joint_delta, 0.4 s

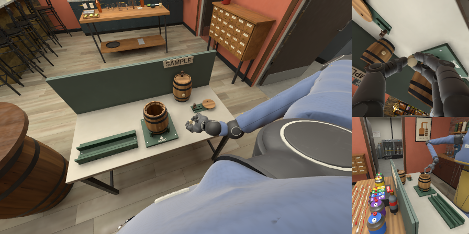R joints 70 80 -132 140 35 -59 -57, 523 -399 173, 72 -7 -69, -34 83 -44, 12, tips 0 -17 175, 15 18 177, -15 17 177. Torso joints 881. Base. Camera 119 -47 890, 54 -31 -78, -50 -87 0

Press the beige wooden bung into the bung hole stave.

R356411537502865524253488t500531483i500473488m500474488 B500500500
